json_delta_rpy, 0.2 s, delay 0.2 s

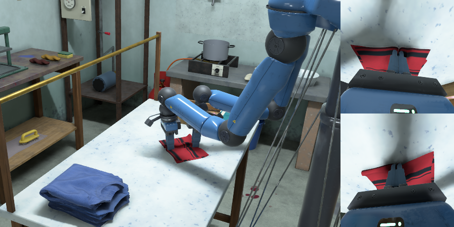R 401 -32 15, 4 4 -100, -61 79 0, 3. L 488 36 15, -8 -6 -99, 61 -79 0, 5. Base. Camera -20 1340 759, 34 -86 -39, -92 -39 5

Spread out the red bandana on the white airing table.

{"right": {"position": {"x": -0.6, "y": 0.3, "z": 0.3}, "grip": 0.00}, "left": {"position": {"x": -1.2, "y": 0.9, "z": -1.7}, "grip": 0.00}}
